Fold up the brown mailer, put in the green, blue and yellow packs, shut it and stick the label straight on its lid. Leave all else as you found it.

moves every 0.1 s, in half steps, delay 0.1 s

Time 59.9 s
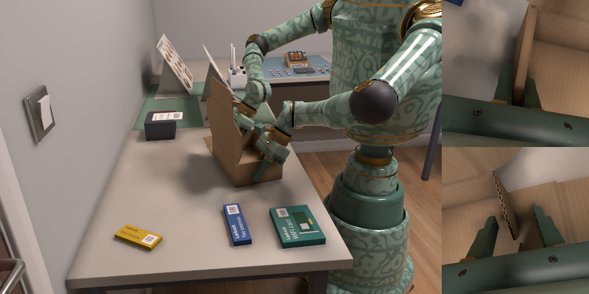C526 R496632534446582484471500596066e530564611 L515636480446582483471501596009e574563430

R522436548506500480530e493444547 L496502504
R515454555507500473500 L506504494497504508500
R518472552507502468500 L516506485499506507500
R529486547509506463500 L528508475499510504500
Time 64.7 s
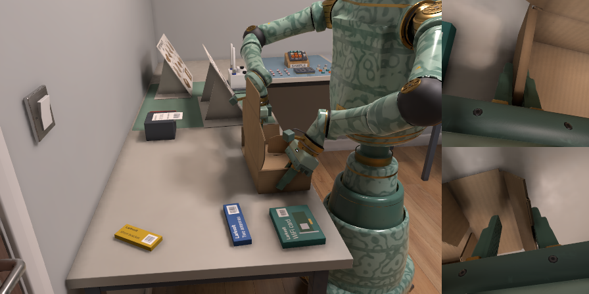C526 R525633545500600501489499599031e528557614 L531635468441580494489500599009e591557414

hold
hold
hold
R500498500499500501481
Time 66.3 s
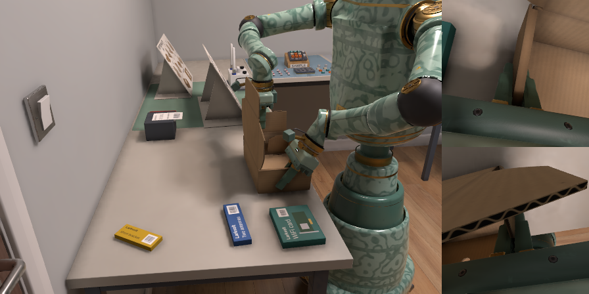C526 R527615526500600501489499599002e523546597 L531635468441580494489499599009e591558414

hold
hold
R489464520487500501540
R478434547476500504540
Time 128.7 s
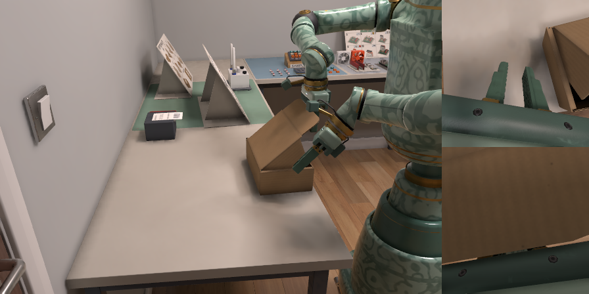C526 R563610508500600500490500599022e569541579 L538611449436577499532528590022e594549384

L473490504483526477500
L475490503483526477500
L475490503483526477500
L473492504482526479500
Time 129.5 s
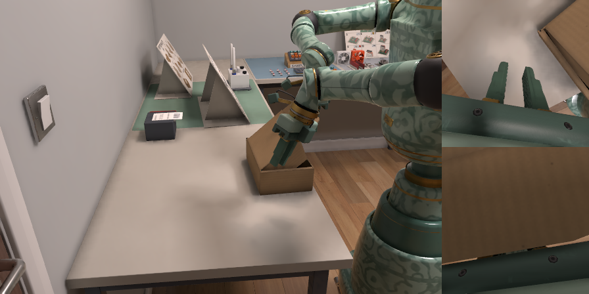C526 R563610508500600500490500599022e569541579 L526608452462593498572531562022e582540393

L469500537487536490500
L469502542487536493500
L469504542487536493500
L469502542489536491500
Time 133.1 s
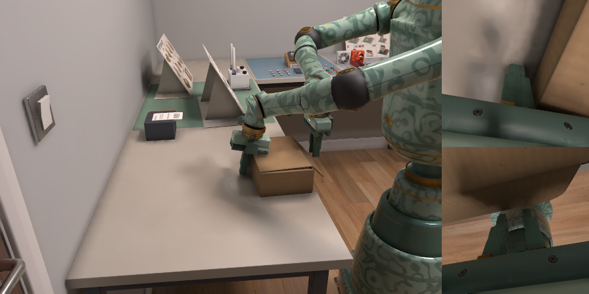C526 R566629504500600500490500600022e571555574 L508639494477597498597523510000e567560445

hold
R533482496500496500500
R561464491500494500500e494482497 L499508499
R550460493 L501496499
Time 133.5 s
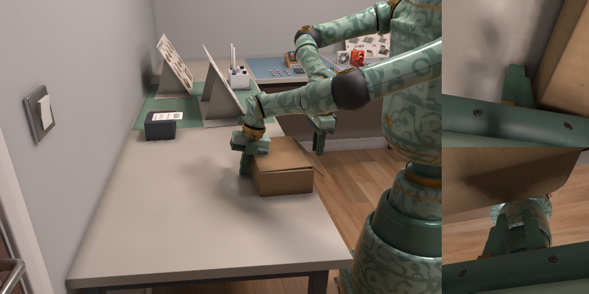C526 R570626504500600500488500599022e570554574 L508639494477597498597523510000e567560445

R517466497 L504484499e494482486
R503468500 L504472499
R500468500 L506466500
R503468500 L507466501
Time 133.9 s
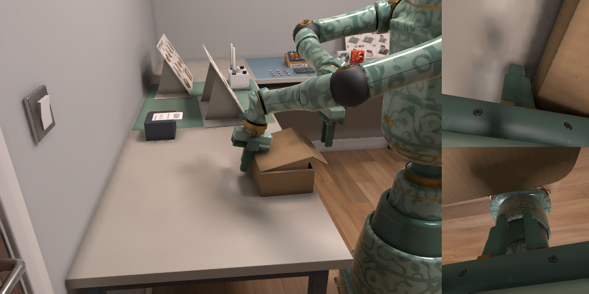C526 R574619503500600500488500599022e569549573 L509635494475597498596525510000e566557443

R501470499 L507466501
R500482500 L506478500
hold
hold
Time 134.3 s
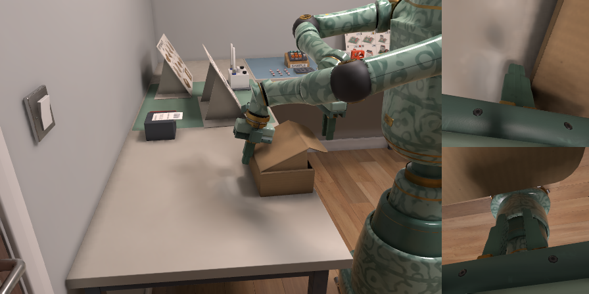C526 R574614503500600500487500599022e568545574 L510629494474597498596526510000e565553440

hold
R470504493500504508500 L503498500
R444508485498508516500 L503494500
R439510487498506513500
R448510493499502507500
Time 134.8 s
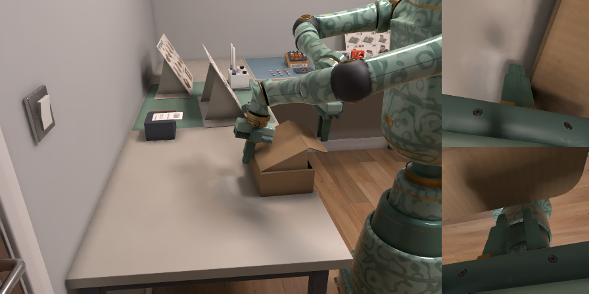C526 R567616501493600500491500600022e568545572 L510629494474597497596526509000e565553440

R451512495
R453512495
R455510497
R459508498
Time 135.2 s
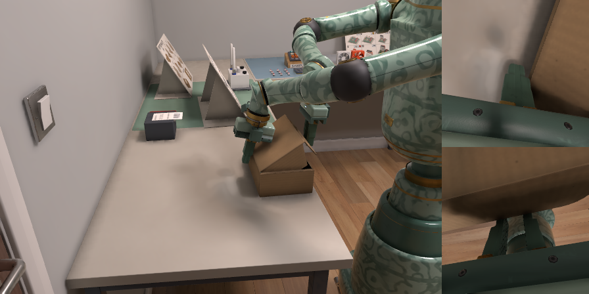C526 R558618500492600499491500600022e569547571 L510629494475597497596526510000e565553440

R473504498
hold
hold
hold
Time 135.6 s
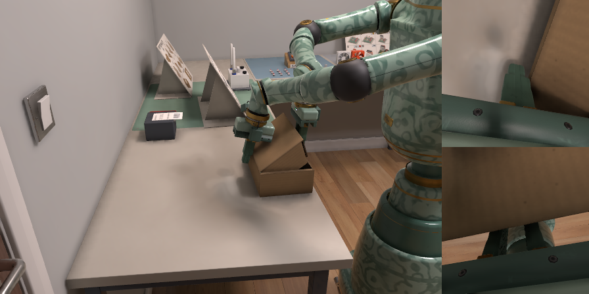C526 R552619500492600499491500600022e569549570 L510628494475597497596525510000e565553440

R503496500500500494500 L500512500
R506496500500500489500 L497522500
R506498500 L496528499
R506498500 L494530500
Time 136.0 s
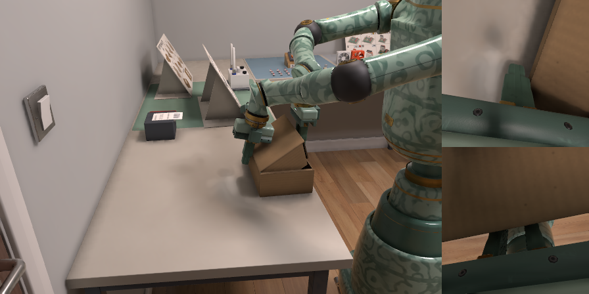C526 R553619500497600499491500600022e569549569 L510630494476597498597524510000e565554441

R516494502500500506500 L493532499
R530490502500500508500 L493534499
R542488503500500503500 L493528499
R547482505500502494500e500492508 L494526497
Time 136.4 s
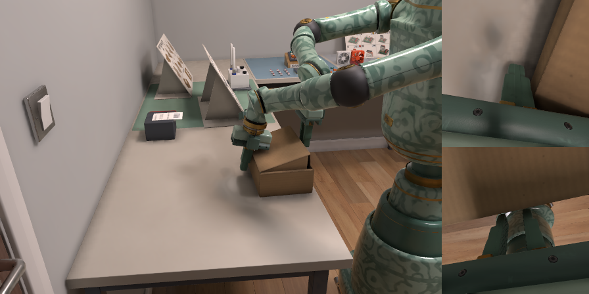C526 R557618500494600499491500600022e569548570 L508635494476597498597524509000e566557443

R547478505501502490500 L494526497
R544478502501500490500 L494524497
R528486500 L496518499
R510494501500500497500
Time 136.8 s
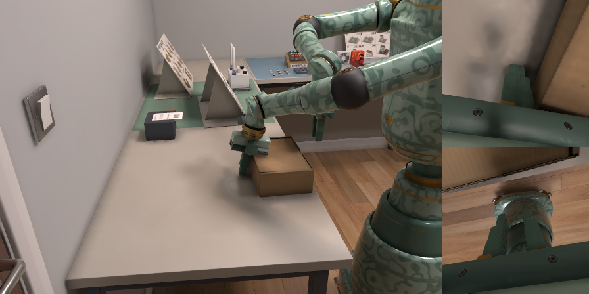C526 R567614501499600500491500600022e568545572 L507639494476597498597524510000e567560446

hold
hold
hold
hold
R469500497500498500500 L504464487
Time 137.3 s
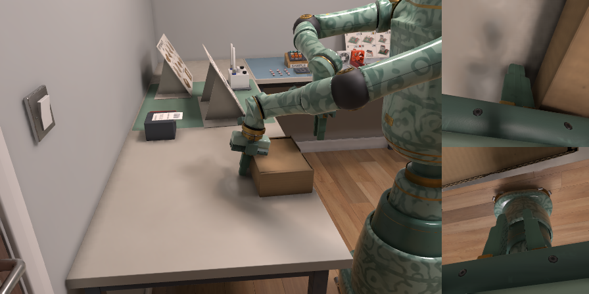C526 R567613501500600500491500600022e568544572 L507639494476597498597524510000e567560446

R436500492 L510420473
R424500488 L513402451e489434412
R431506487 L520414432e499438408
R448522490 L523428415
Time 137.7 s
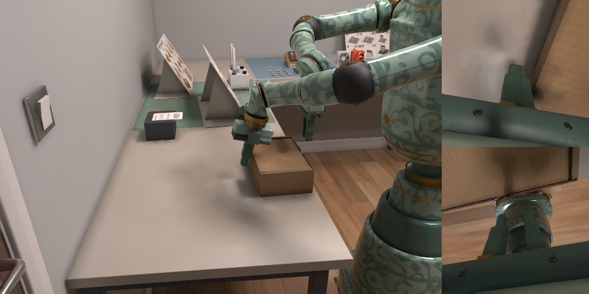C526 R557613500500600500491500600022e568545570 L509627489475597498596526509000e565552435

R466538494 L525440405
R486540497 L528458397
R496532499 L530468391
R500516500 L530474388
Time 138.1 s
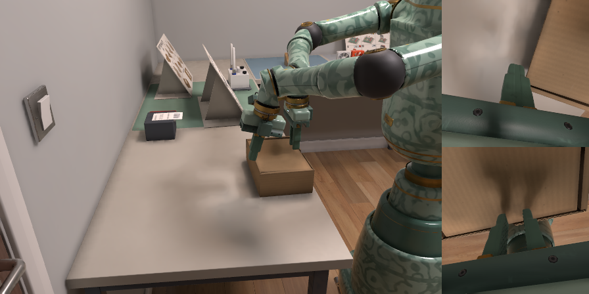C526 R548621498500600500491500600022e569551566 L515613467474596498596526509000e572542409

L529480396
L519490434
hold
L501498499
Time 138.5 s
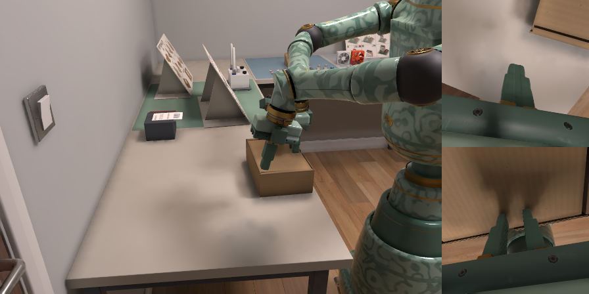C526 R548622498500600500491500600022e569552566 L520610449474597498596526509000e579540397

hold
R500494503
R500460506
R500428508
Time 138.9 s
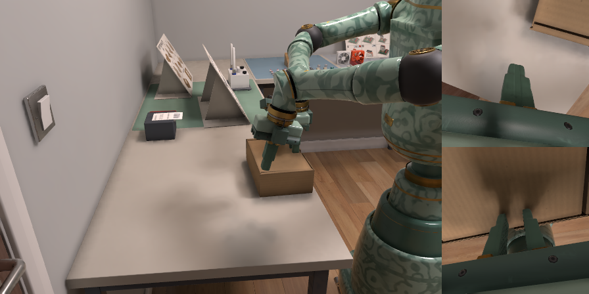C526 R548621498500600500491500600022e569551566 L520610449474597497596526509000e579540397

R500442506
R501476501
R500498500501500499500 L500500500
R500500500
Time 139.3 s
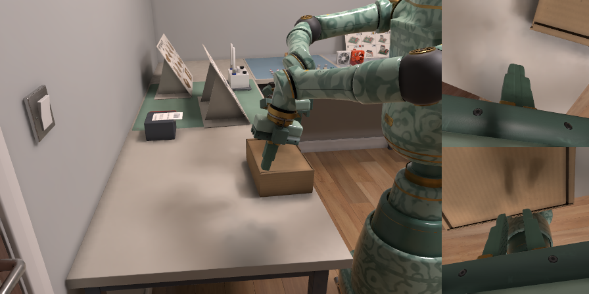C526 R548611499500600500491500600022e568545568 L520610449474597497596526509000e579540397

hold
hold
hold
B501499500
B503496499
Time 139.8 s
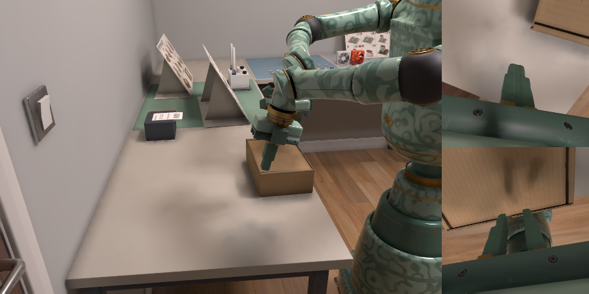C526 R548611499500600500490500600022e568545568 L520610449474597497596526509000e579540397

B506492498
B510487498
B513483497
B516480496
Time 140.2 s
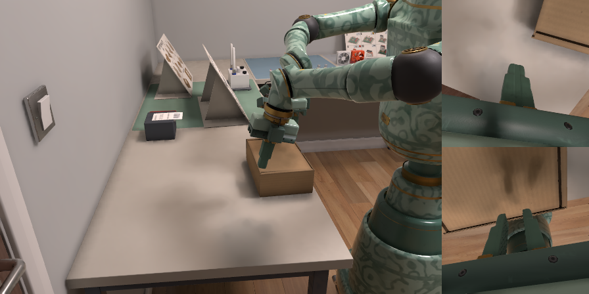C526 R545611504500600500491500600022e565545574 L516610454474597498596526509000e575540403

B519476495
B521473495
B522471495
B524469494
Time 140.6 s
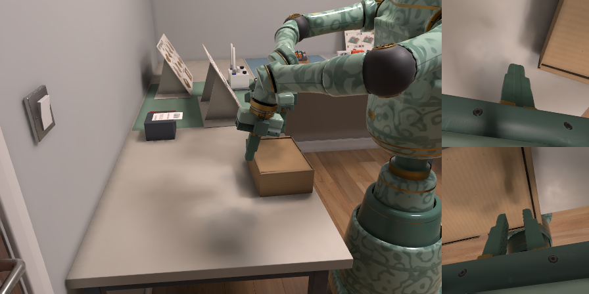C526 R539611514500600500492500600022e560545583 L509610465474597498596526508000e568540412

B525468494
B525468494
B525467494
B525468494
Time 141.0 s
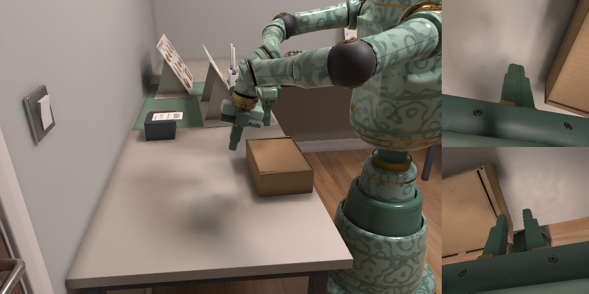C526 R528611532500600500494500600022e549545602 L497610484474597498596526506000e554540431

B524470494
B522471494
B520474495
B518477496
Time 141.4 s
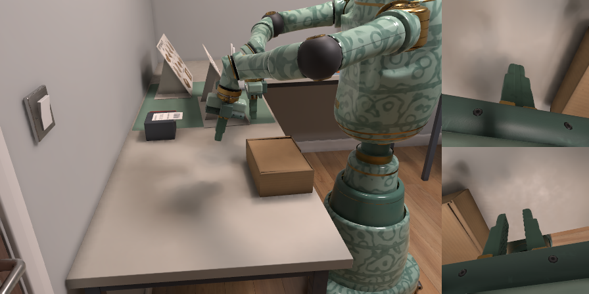C526 R520612546500600500496500600022e544545614 L489610498474597499597526504000e546540443

B515481497
B512484497
B509489498
B505493498
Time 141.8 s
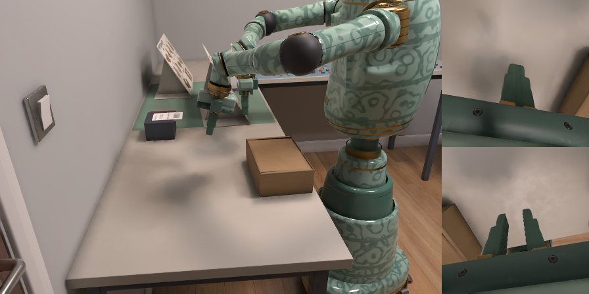C526 R514612556500600500497500600022e538545624 L482610509474597499597526503000e539540453

hold
hold
hold
hold
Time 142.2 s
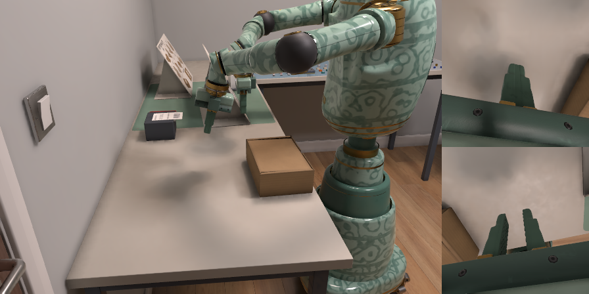C526 R513611559500600500497500600022e538545626 L481610511474597499597526503000e537540455

hold
hold
hold
R517492537 L491496531501504516530
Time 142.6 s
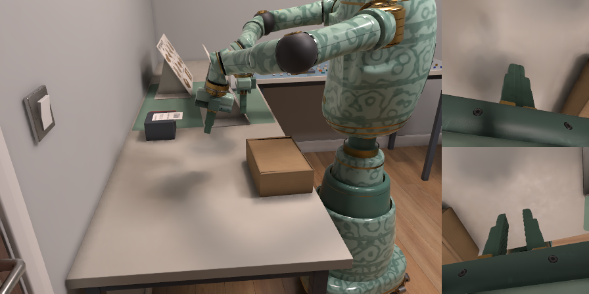C526 R513611559500600500497500600022e538545626 L481610511474597499597526503000e537540455

R533484574 L480494562504510530500
R540480595 L478490580505512537500
R542480596 L478490580505512537500
R542480591 L478490575507512535500
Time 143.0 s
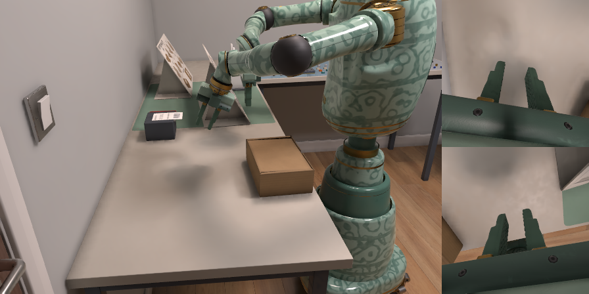C526 R519608573499600500497500600022e540542639 L477609523455589504589545498030e535543458

R542480591 L478492575508512537500
R540480592 L478490578508512537500
R542480594 L480490579508512537500
R542480594e559492582 L480488579511510537500
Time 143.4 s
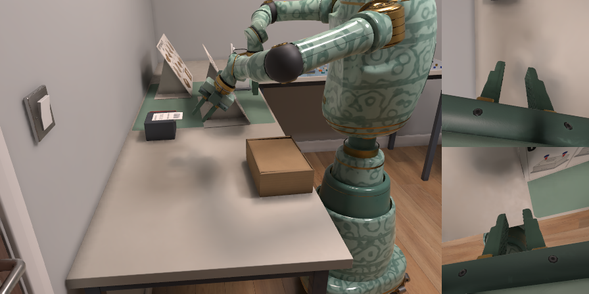C526 R528604592499600500497500600022e547538658 L472607539435575512575566494030e533548465

R538482587 L480488576511510537500
R525488554 L481488575511512537500e494532542
L481488578512512535500e494532545
L481488575512512535500e498536547
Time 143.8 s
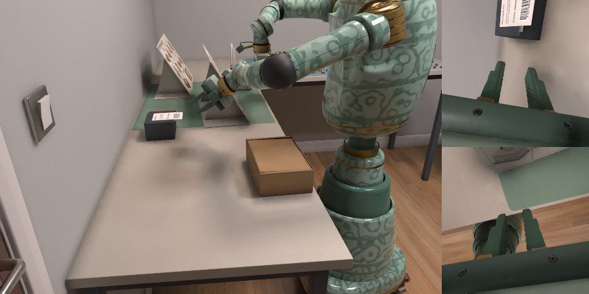C526 R534601607499600500497500600022e559536674 L468604556419554523554584494030e531555474

R500500500 L482488576512512535500e501540550
L482486576514512534500e502538554
L485486571514510531500e504534552
L491490545510506521500e503522534
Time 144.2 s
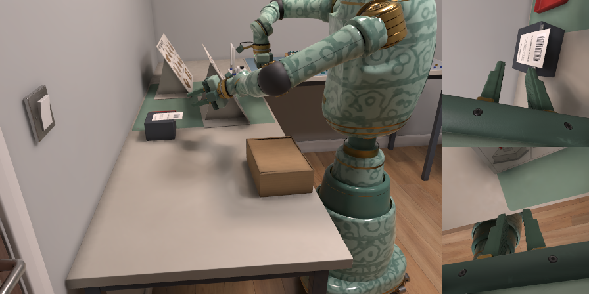C526 R534601607500600500497500600022e559536674 L464602574411528535530595500030e531564488

hold
hold
hold
hold
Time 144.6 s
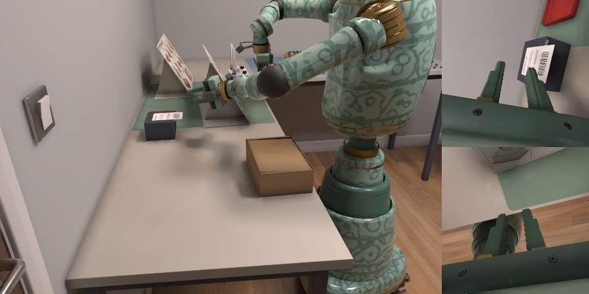C526 R534601607500600500497500600022e559536674 L463601576410524537526597502030e531566489

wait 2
L501500499
hold
L500500500
L500500500
hold
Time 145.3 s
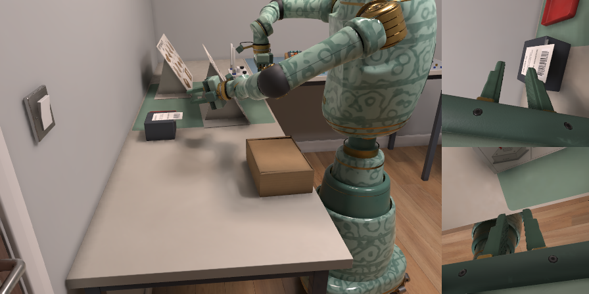C526 R534601607500600500497500600022e559536674 L463601576410524537526597502030e531566489

L500518500
L493550501
L487572504
L483574506e514530537
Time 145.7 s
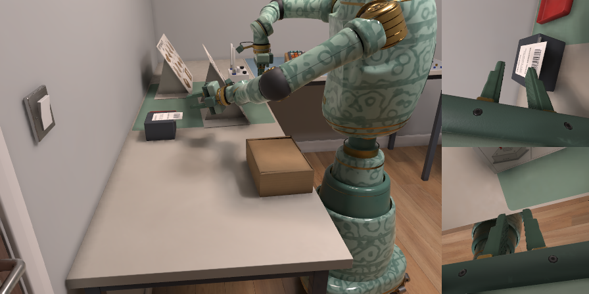C526 R534601607500600500497500600022e559536674 L462608576410524536526597502030e532568491

L476560507e511520543
L465538512e505508545
L462516515e501500544
L466504514e498496538
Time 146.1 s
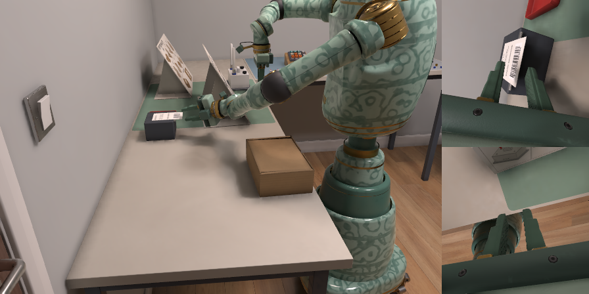C526 R534601607500600500497500600022e559536674 L456620578410523537526597502030e534573500

L476496510
L490496504
L497498500
hold
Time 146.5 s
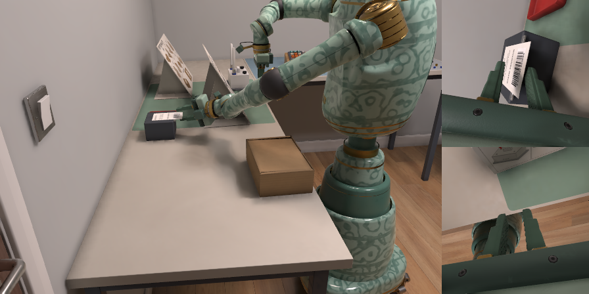C526 R534601607500600500497500600022e559536674 L451620580410524537526597502030e534572505

hold
L500498500500500500470
L500496500
hold
hold
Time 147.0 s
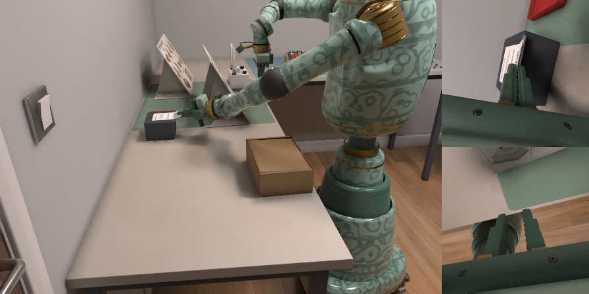C526 R534601607500600500497500600022e559536674 L451619580410524537526596502000e534572505

hold
L506482500
L511464500500500503500
L520450500500500506500
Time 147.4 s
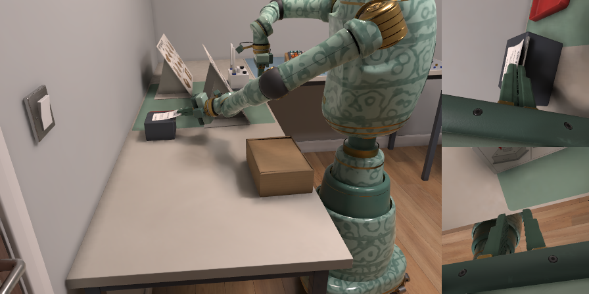C526 R534602607500600500497500600022e559536674 L451617580410524537526597502000e534571505

L523438500500500508500
L527428502499500510500e489478469
L528428503498500513500e489478472
L521452502
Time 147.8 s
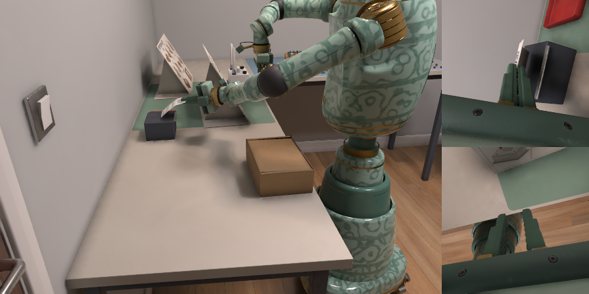C526 R534601607500600500497500600022e559536674 L458602580409517536519598501000e531567497

L508480500
hold
hold
B500500501
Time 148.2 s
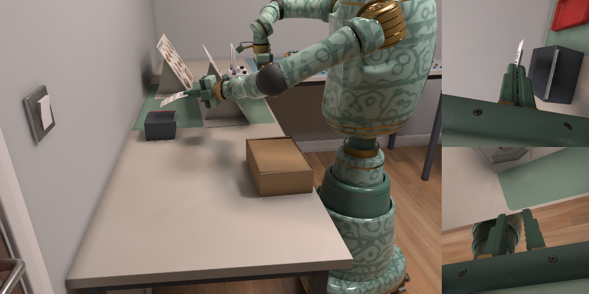C526 R534601607500600500497500600022e559536674 L458600580408516536518598501000e531566496

B496503509
B489507524
B481511541
R506496494500500500500 L504496493501500501500 B475515554
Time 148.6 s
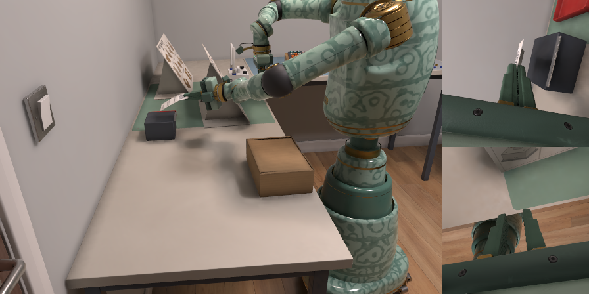C526 R534602601500600500492500600022e557536670 L460600571407516532518598502000e534566492

B470518564
B468518570
B468518570
R501500501 B470517565
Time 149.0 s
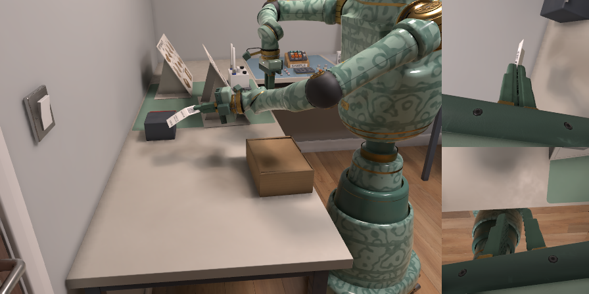C526 R541601571500600500471500596022e548536643 L475600526402516511516598506000e567566463

B474515555
B481512542
B488508526
hold
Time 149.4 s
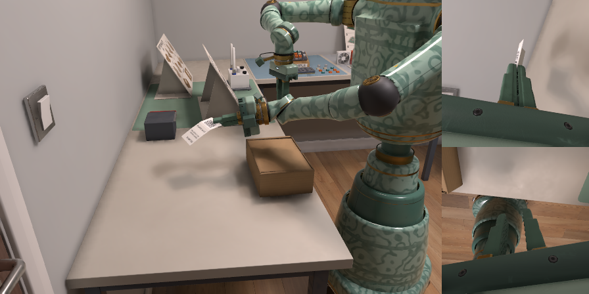C526 R548601555500600500460500591022e546536628 L488600502401515499515599508000e585566452

hold
hold
hold
hold
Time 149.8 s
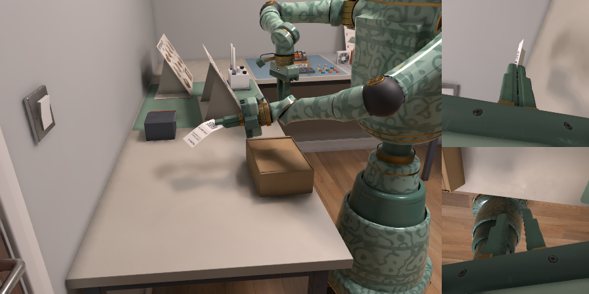C526 R548602554500600500459500591022e546536626 L489600501401516498515598508000e588566451

hold
hold
R490502484500484500478 L538504482500508500500
R479502467500470500500 L578508462500516500500
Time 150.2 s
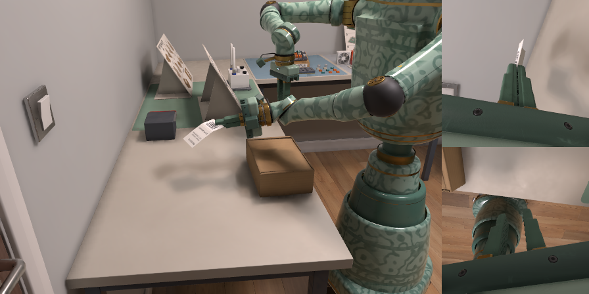C526 R548602554500600500458500591022e546536626 L489600501401516499515599508000e588566451

R475502457500464500500 L598510451500520500500
R475502457500462500500 L601510460500520500500e564488411
R475504460500462500500 L603510480500520500500e561488425
R473506462499462501500 L606510494500520500500e561494437
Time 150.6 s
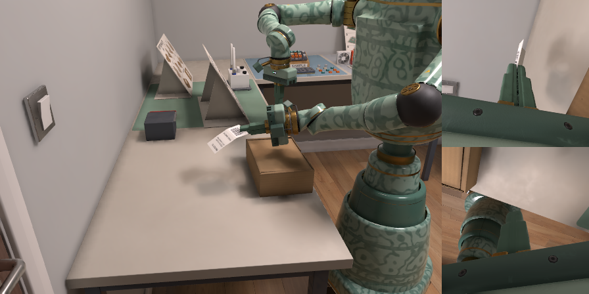C526 R542602545501600500433500574000e543539616 L512602492402516514517598505000e602565429

R472504460499462501500 L607512509501522501500e557502452
R475504460500462500500 L607510523501522501500e551504464
R475504460500464500500 L606510536500520500500e543508475
R473504462499464501500 L599510540500520500500e535510482
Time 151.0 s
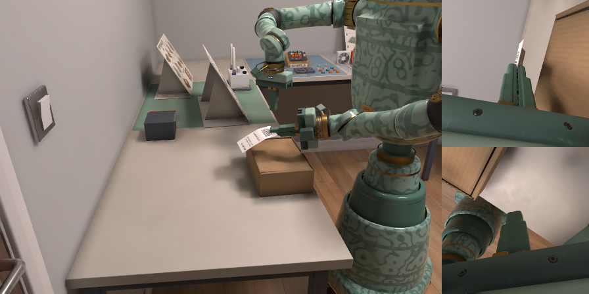C526 R536604536501600500415501553000e541542608 L534605496405516528518598503000e613566421

R475504460499462501500 L562504526
R475502460499462501500 L523500511
R472504460500462500500
R473504462500462500500 L501500501500502500500
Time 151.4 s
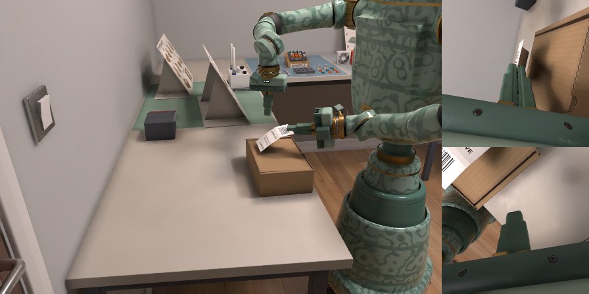C526 R531604529501600500405501531000e541544601 L542606500407516533517598502000e616567420

R475504460499464501500
R475502460500464503500
R475504460500462503500
R476504464500466500500
